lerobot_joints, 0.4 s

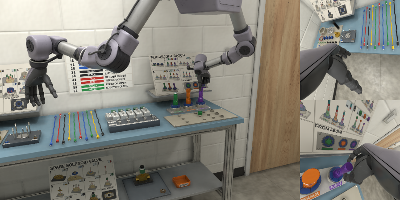R joints -20 27 88 -12 -64 93, 291 -546 1008, 0 0 -100, 23 -97 0, 22, tips 15 21 124, 23 72 125, 5 44 73, -11 40 65, -27 38 58. L joints 18 27 85 27 -87 3, 491 451 1140, -37 -5 -93, -93 -7 37, 96, tips 15 12 123, 26 -105 124, 5 -106 125, -16 -106 122, -40 -102 103. Torso joints 780. Base. Camera -441 945 1402, 60 -75 -28, -79 -61 -3
{"right_j1.pos": -20.2, "right_j2.pos": 27.5, "right_j3.pos": 88.0, "right_j4.pos": -12.4, "right_j5.pos": -64.4, "right_j6.pos": 92.7, "right_grip.pos": 23, "right_thumb_x.pos": 14.9, "right_thumb_y.pos": 20.8, "right_thumb_z.pos": 123.9, "right_index_x.pos": 22.8, "right_index_y.pos": 72.5, "right_index_z.pos": 125.4, "right_middle_x.pos": 5.0, "right_middle_y.pos": 43.5, "right_middle_z.pos": 73.3, "right_ring_x.pos": -11.3, "right_ring_y.pos": 40.0, "right_ring_z.pos": 65.4, "right_little_x.pos": -27.2, "right_little_y.pos": 38.1, "right_little_z.pos": 58.4, "left_j1.pos": 17.5, "left_j2.pos": 26.9, "left_j3.pos": 84.6, "left_j4.pos": 26.6, "left_j5.pos": -87.4, "left_j6.pos": 2.6, "left_grip.pos": 100, "left_thumb_x.pos": 15.0, "left_thumb_y.pos": 12.0, "left_thumb_z.pos": 123.1, "left_index_x.pos": 25.9, "left_index_y.pos": -105.4, "left_index_z.pos": 124.4, "left_middle_x.pos": 5.0, "left_middle_y.pos": -106.2, "left_middle_z.pos": 125.3, "left_ring_x.pos": -16.1, "left_ring_y.pos": -106.3, "left_ring_z.pos": 121.7, "left_little_x.pos": -39.7, "left_little_y.pos": -102.0, "left_little_z.pos": 103.2, "t1.pos": 780.2, "forward.pos": 0.0, "left.pos": 0.0, "turn_left.pos": 0.0}

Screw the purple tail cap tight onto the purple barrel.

{"right_j1.pos": -31.2, "right_j2.pos": 39.0, "right_j3.pos": 88.8, "right_j4.pos": 5.5, "right_j5.pos": -28.4, "right_j6.pos": 53.3, "right_grip.pos": 24, "right_thumb_x.pos": 14.6, "right_thumb_y.pos": 20.4, "right_thumb_z.pos": 123.9, "right_index_x.pos": 22.7, "right_index_y.pos": 72.8, "right_index_z.pos": 125.4, "right_middle_x.pos": 5.0, "right_middle_y.pos": 43.6, "right_middle_z.pos": 73.5, "right_ring_x.pos": -11.5, "right_ring_y.pos": 40.0, "right_ring_z.pos": 65.5, "right_little_x.pos": -27.5, "right_little_y.pos": 38.2, "right_little_z.pos": 58.6, "left_j1.pos": 17.5, "left_j2.pos": 26.9, "left_j3.pos": 84.6, "left_j4.pos": 26.5, "left_j5.pos": -87.3, "left_j6.pos": 2.6, "left_grip.pos": 100, "left_thumb_x.pos": 15.0, "left_thumb_y.pos": 12.0, "left_thumb_z.pos": 123.1, "left_index_x.pos": 25.9, "left_index_y.pos": -105.4, "left_index_z.pos": 124.4, "left_middle_x.pos": 5.0, "left_middle_y.pos": -106.2, "left_middle_z.pos": 125.3, "left_ring_x.pos": -16.1, "left_ring_y.pos": -106.3, "left_ring_z.pos": 121.7, "left_little_x.pos": -39.7, "left_little_y.pos": -102.0, "left_little_z.pos": 103.2, "t1.pos": 780.3, "forward.pos": 0.0, "left.pos": 0.1, "turn_left.pos": 0.0}
